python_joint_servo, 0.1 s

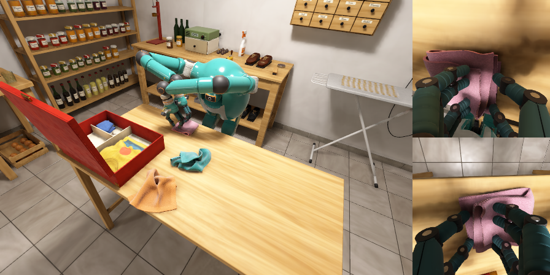R joints 134 63 -90 123 102 -66 -6, 427 -45 35, 6 20 -98, -5 98 20, 35, tips 0 -27 145, 12 26 146, -12 26 147. L joints 139 24 -97 72 -66 93 -15, 497 -42 32, -9 25 -96, 3 -97 -25, 35, tips 0 27 146, 12 -26 146, -12 -26 147. Torso joints 330. Base. Camera 1244 566 714, -68 -37 -63, -51 86 5
right.servo_j([2.343, 1.100, -1.579, 2.144, 1.785, -1.152, -0.102])
right.gripper.move(0.035)
right.move_thumb(0.000, -0.027, 0.145)
right.move_index(0.012, 0.026, 0.146)
right.move_middle(-0.012, 0.026, 0.147)
left.servo_j([2.428, 0.422, -1.685, 1.250, -1.147, 1.630, -0.268])
left.gripper.move(0.035)
left.move_thumb(0.000, 0.027, 0.146)
left.move_index(0.012, -0.026, 0.146)
left.move_middle(-0.012, -0.026, 0.147)
torso.move(0.330)
base.move(0.000, 0.000, 0.000)

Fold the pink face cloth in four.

right.servo_j([2.330, 1.096, -1.585, 2.148, 1.766, -1.142, -0.095])
right.gripper.move(0.036)
left.servo_j([2.420, 0.410, -1.692, 1.240, -1.152, 1.633, -0.269])
